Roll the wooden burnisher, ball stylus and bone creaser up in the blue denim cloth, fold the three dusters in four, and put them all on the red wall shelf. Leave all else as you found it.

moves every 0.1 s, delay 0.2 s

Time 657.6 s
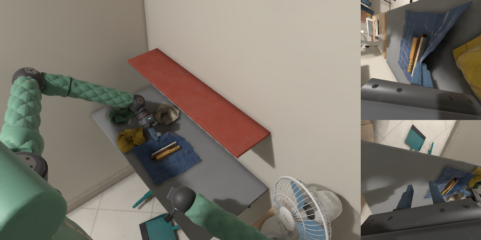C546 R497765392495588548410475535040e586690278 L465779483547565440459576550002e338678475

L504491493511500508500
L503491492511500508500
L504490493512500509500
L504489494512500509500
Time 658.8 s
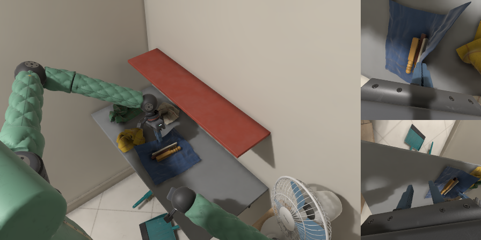C546 R497764392495587548410475535040e586690278 L470773476520595476441531574002e343672477

L505497492512500509500e527501507
L505498492512500509500e529502507
R500497499 L505500491512500509500e533501507
L504503491512500509500e536501507
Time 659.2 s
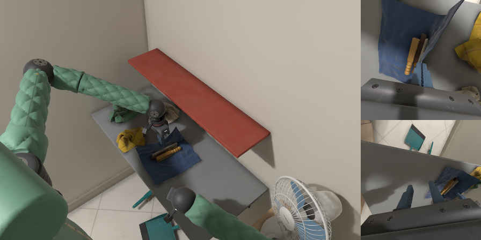C546 R497765392495587548410475535040e586691278 L472772474506600493438510578002e351671480

L505502492512500510500
L505504492512500509500
L505504491512500509500
L505504491512500509500
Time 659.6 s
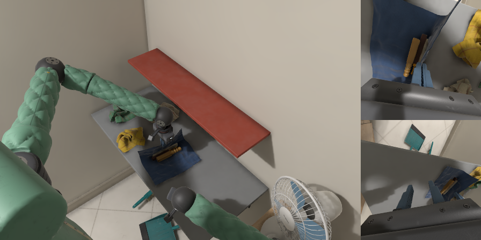C546 R497765392495587548410475535040e586690278 L475774471493599509438489578002e363671483

L505503492512500510500
L505504492512500510500
L505506492512500509500
L505506492512500509500
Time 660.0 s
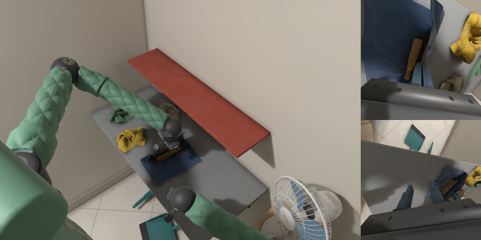C546 R497764392495587548410475535040e586690278 L477776468480595526441468574002e377672484

L504507492512500509500e543507498
L504508493512500509500e543506497
L503507494511500508500e542507495
L503506494509500507500
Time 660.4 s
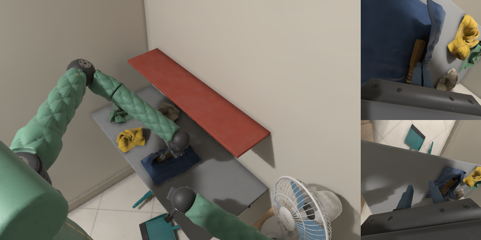C546 R497764392495587548410475535040e586690278 L479779465468586541446448567002e393674484

L502504495507500505500
L501501497504500503500
hold
hold
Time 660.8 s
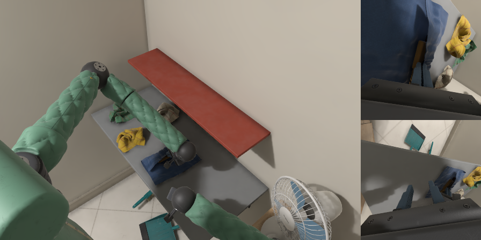C546 R497764392495587548410475535040e586690279 L481783463460576551453435559002e406676483

hold
hold
L500499499
hold
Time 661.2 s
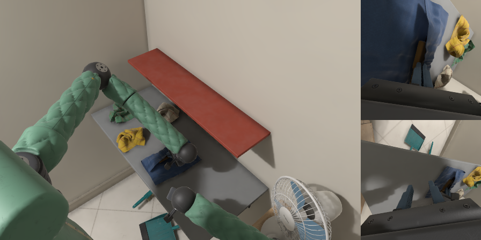C546 R497764392495587548410475535040e586690279 L481783463459575552453434558002e407677483

hold
hold
hold
hold
